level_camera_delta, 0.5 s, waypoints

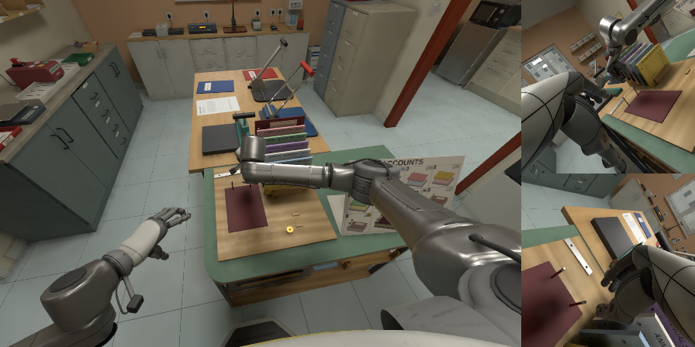R -49 601 566, 21 97 12, -51 0 86, 29, tips 15 29 134, 26 74 135, 7 73 135, -11 43 71. L -240 540 245, 16 89 42, -32 45 -83, 104, tips 9 10 133, 25 -112 135, 6 -113 135, -11 -113 131. Base. Head -10 48. Camera 1603, 0 74 67, 100 0 0

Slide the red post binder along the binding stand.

R500545500500500500501t500499500i500500500m500500500r500500500 L500500501500500500500 B500500500 E499500
